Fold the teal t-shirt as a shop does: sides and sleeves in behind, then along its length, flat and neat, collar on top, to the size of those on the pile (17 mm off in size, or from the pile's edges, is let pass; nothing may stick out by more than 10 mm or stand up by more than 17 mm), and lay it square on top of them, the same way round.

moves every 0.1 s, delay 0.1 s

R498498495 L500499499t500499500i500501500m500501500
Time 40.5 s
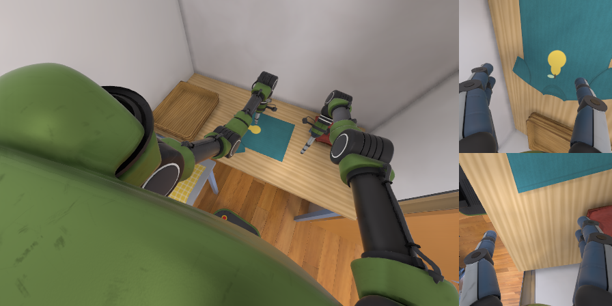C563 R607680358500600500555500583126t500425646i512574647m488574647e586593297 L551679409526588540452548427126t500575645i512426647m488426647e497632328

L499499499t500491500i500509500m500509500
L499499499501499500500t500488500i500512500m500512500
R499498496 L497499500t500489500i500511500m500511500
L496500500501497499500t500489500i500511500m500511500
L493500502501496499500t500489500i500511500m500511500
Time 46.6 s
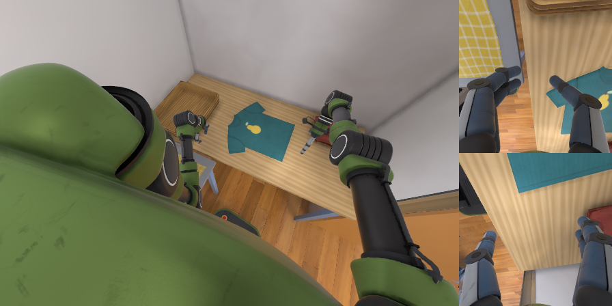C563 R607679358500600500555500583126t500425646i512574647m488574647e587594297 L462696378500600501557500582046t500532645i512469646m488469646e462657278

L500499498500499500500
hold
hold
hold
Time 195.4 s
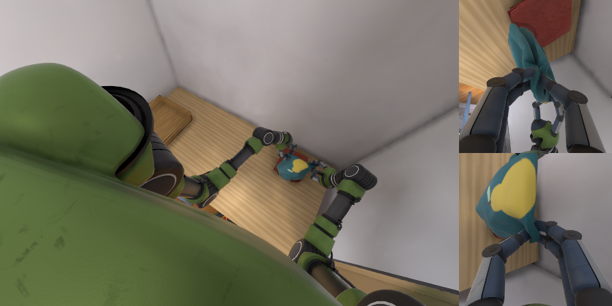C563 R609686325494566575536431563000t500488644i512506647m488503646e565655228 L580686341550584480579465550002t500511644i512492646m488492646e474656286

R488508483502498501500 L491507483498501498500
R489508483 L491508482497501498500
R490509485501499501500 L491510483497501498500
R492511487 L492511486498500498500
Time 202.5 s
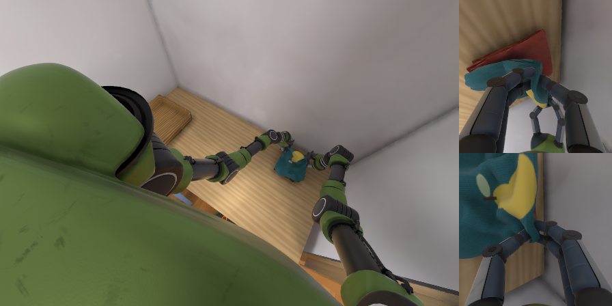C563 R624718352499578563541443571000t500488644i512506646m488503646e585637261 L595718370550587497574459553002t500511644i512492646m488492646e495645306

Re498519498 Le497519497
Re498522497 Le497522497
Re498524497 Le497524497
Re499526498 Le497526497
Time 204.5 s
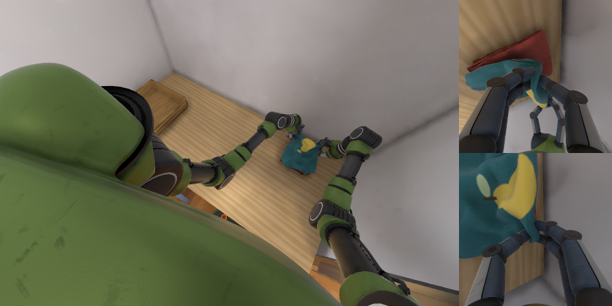C563 R624682353499578563541443571000t500488644i512506646m488503646e584640259 L595682370550587497574459553002t500511644i512492646m488492646e491648302

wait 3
R500500500499501499500 L500500500501500501500
R500500500498502498500 L500500501501500503500
R500500500497504497500 L501500501502501505500
R500500500496505496500 L501500502503501507500
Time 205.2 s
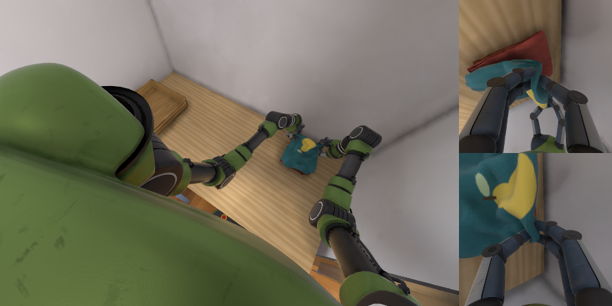C563 R624682353501579562541443571000t500488644i512506646m488503646e583640259 L595682370548588498575460553002t500511644i512492646m488492646e491648303

R500500500495505495500 L501500502503501508500
R501500501495505495500 L501500502503501509500
R501501501495506495500 L501501502503501509500
R501501501495506495500 L501501502503501509500
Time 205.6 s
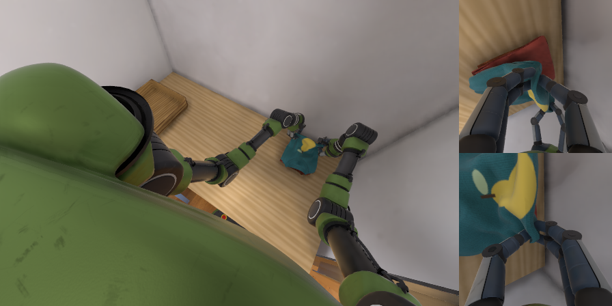C563 R625683353509582557543445572000t500488644i512506646m488503646e582640260 L595683371539592500579466550002t500511644i512492646m488492646e494646304

R501501501495506495500 L502500503503501509500
R501503502494505496500 L502503504503501508500
R502506503494504497500 L503506505502500508500
R502509504493503498500 L503509506501500508500
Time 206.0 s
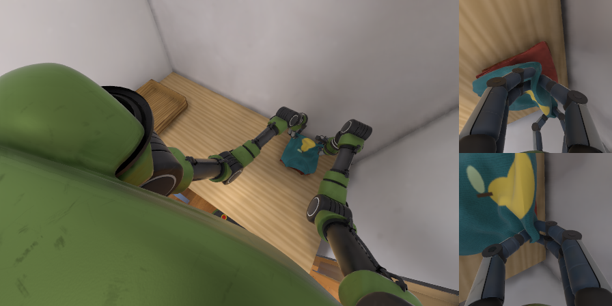C563 R626684354517585551545448573000t500488644i512506646m488503646e581639263 L596684372529596503583473548002t500511644i512492646m488492646e498644306

R503509505494502498500 L504509506501500507500
R503509504494502499500 L503509506501500507500
R502507503495502499500 L502508505501500506500
R501505502496502499500 L502505503
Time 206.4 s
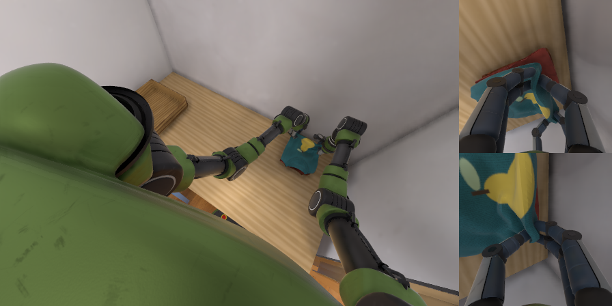C563 R627688355520588543546453575000t500488644i512506646m488503646e583634268 L597688375520598504585481548002t500511644i512492646m488492646e504640309

R500503501 L501503501500500502500
L500500500500500501500
hold
hold
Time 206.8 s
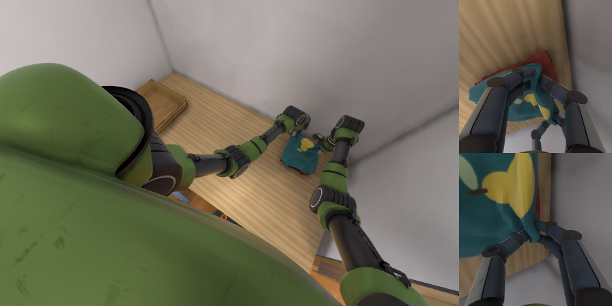C563 R627689356521589541547454576000t500488644i512506646m488503646e583633269 L598689375518598504586483548002t500511644i512492646m488492646e505639310

hold
R499498499500500501500 L499498498499500499500
R499497498502500502500 L498497498498501499500
R497494496505500503500 L497495496495501498500
R496493494507500505500 L496493494493502496500
R494491492509500506500 L496491492491502495500
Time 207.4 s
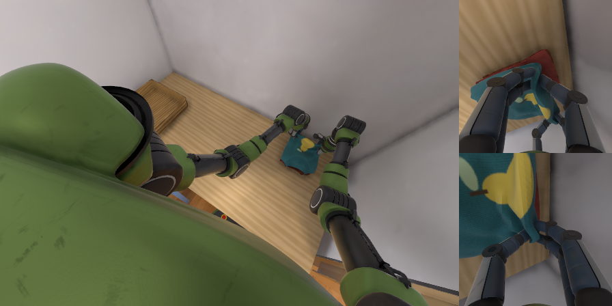C563 R627688355519588543548453575000t500488644i512506646m488503646e583634268 L597688375519598502586483548002t500511644i512492646m488492646e505639310

R495491492510500507500 L495491492491502495500
R495491492510500507500 L495490492490502495500
R495491493510500507500 L496491492490502495500
R495491493509501507500 L496491492490502495500
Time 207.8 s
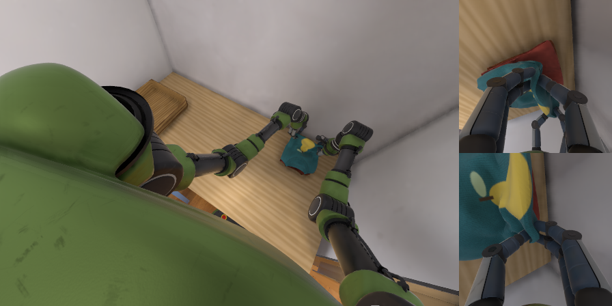C563 R625685353513584552552449569000t500488644i512506646m488503646e583638262 L596685372524597491586483548002t500511644i512492646m488492646e503639311

R495492493509501507500 L496491492491502495500
R496493495507500506500 L496492493493501496500
R497495496505500504500 L497495495495501497500
R498496498503500502500
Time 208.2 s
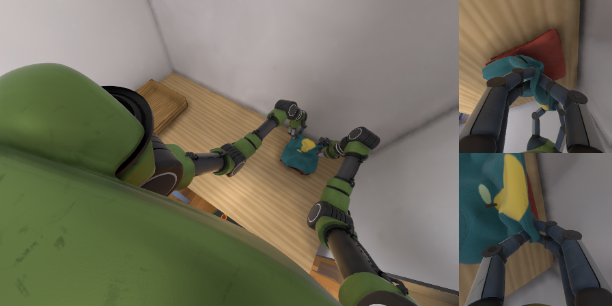C563 R624683351507579561556447563000t500488644i512506646m488503646e582642257 L595682369529593480586483548002t500511644i512492646m488492646e501640312

L499499499
hold
hold
hold
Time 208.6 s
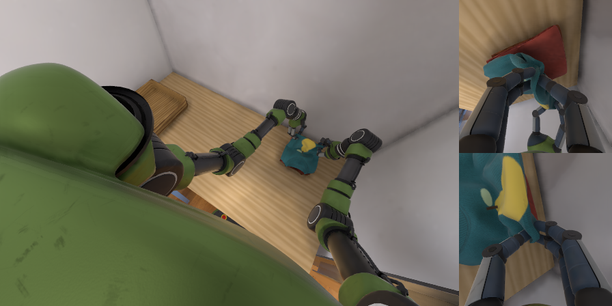C563 R624682351505578563557446562000t500488644i512506646m488503646e582642256 L595682369530593477586483548002t500511644i512492646m488492646e501640313

R499500499
hold
Re500494501 L499500499e501494501
Re500491501 Le501490501
Re500487500 Le501485501
R499500499e500484500 Le501483501
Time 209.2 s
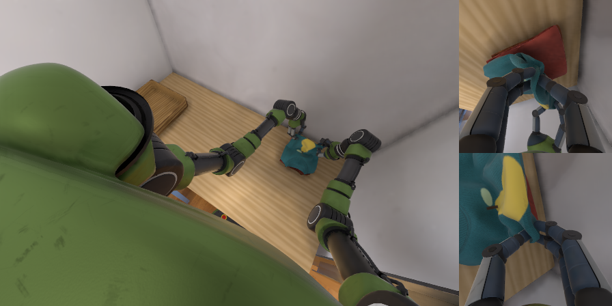C563 R623683351505578563557446562000t500488644i512506646m488503646e582642256 L595683369530593477586483548002t500511644i512492646m488492646e501640313

Re500482500 Le501480502
Re500479500 Le502478502
Re500477501 Le502476502
Re500475501 Le502473503
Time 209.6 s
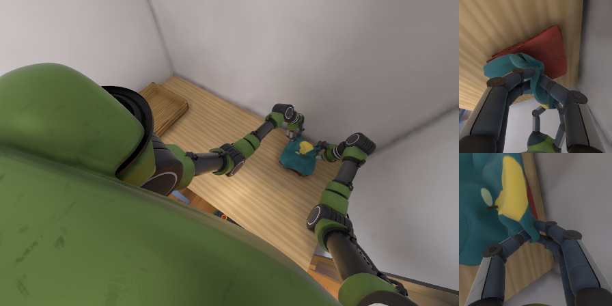C563 R623690351505578563557446562000t500488644i512506646m488503646e582643255 L595690369530593477586484548002t500511644i512492646m488492646e501640313

Re501473502 Le503471503
Re501472502 Le504470504
Re502472503 Le505469505
R499499499e502472503 Le505469505
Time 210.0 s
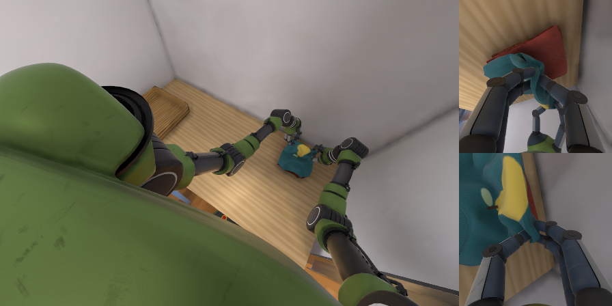C563 R623700351505578563557446562000t500488644i512506646m488503646e582642255 L595700369530593477586484548002t500511644i512492646m488492646e501638313

Re503471504 Le506468506
Re503470505 Le507467507
Re504469506 Le508465508
Re504470506 Le509465509
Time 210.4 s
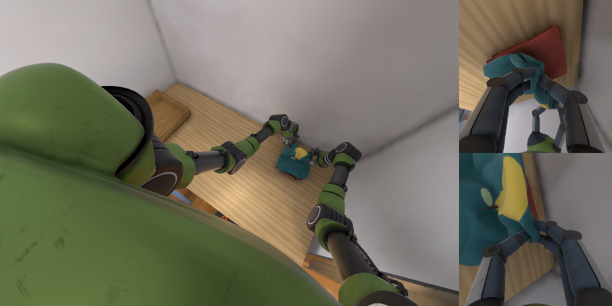C563 R623707351505578563557446562000t500488644i512506646m488503646e582642256 L595707369530593477586484548002t500511644i512492646m488492646e502638314

Re504473507 Le509467509
R499498499e504476507 Le509471509
Re504479507 L499498499e509474509
Re504482506 Le508477508
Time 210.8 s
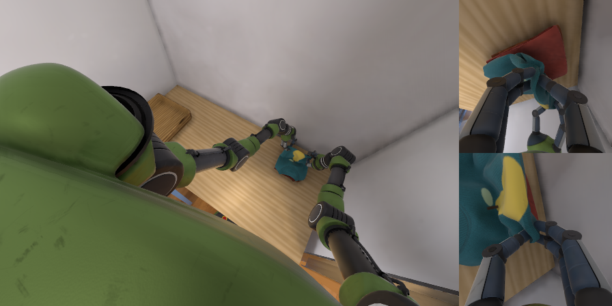C563 R623716351505578563557446562000t500488644i512506646m488503646e583641257 L595716369530593477586484548002t500511644i512492646m488492646e505635317

Le507481507
L498497499
hold
hold
